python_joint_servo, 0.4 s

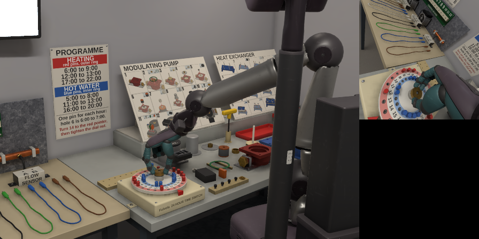R joints -55 -3 -3 120 2 27 -4, 293 332 84, 0 -1 -100, 58 81 -1, 22, tips 13 27 124, 24 63 125, 6 64 125, -10 41 58, -21 40 52. Torso joints 534. Base. Camera -823 703 585, 89 -35 -28, -36 -93 1
arm.servo_j([-0.962, -0.058, -0.049, 2.095, 0.039, 0.465, -0.063])
arm.gripper.move(0.022)
arm.move_thumb(0.013, 0.027, 0.124)
arm.move_index(0.024, 0.063, 0.125)
arm.move_middle(0.006, 0.064, 0.125)
arm.move_ring(-0.010, 0.041, 0.058)
arm.move_little(-0.021, 0.040, 0.052)
torso.move(0.534)
base.move(0.000, 0.000, 0.000)

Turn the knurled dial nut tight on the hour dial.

arm.servo_j([-0.922, -0.051, 0.123, 2.086, -0.503, 0.580, 0.821])
arm.gripper.move(0.006)
arm.move_thumb(0.020, 0.056, 0.113)
arm.move_index(0.021, 0.048, 0.120)
arm.move_middle(0.005, 0.051, 0.120)
arm.move_ring(-0.010, 0.042, 0.057)
arm.move_little(-0.021, 0.041, 0.052)
